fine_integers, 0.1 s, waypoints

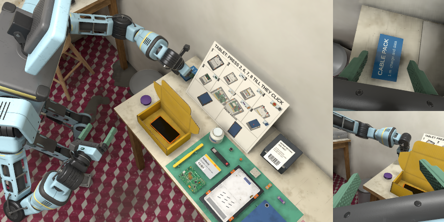R 382 -211 234, 32 95 -7, 88 -27 39, 110. L 707 238 39, 42 35 -84, 65 -76 1, 74. Base. Camera 669 -712 1261, -4 50 -86, 100 7 0
38212,-21113,23442,-13352,-14352,-16669,11000,70707,23850,3891,-26645,-9991,-7930,7441,0,0,0

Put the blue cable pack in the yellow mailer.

38170,-21108,23415,-13362,-14334,-16648,11000,71652,24759,1726,-26649,-9998,-7946,7441,6,-24,0
